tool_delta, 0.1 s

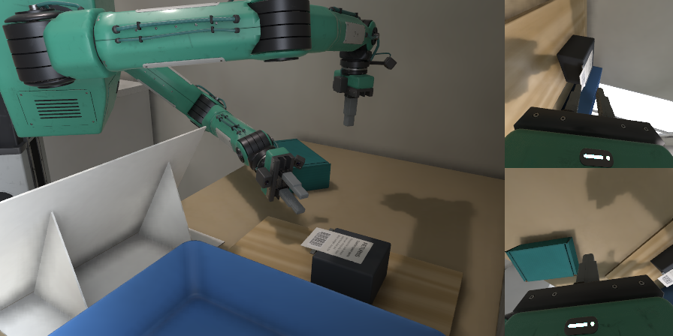R 246 289 1025, 0 100 0, 33 1 -94, 0. L 99 386 765, 44 24 -86, 10 -97 -23, 30. Base. Camera 511, 0 38 93, 100 0 0

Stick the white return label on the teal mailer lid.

R500500500500500500500 L500500500 B500500497
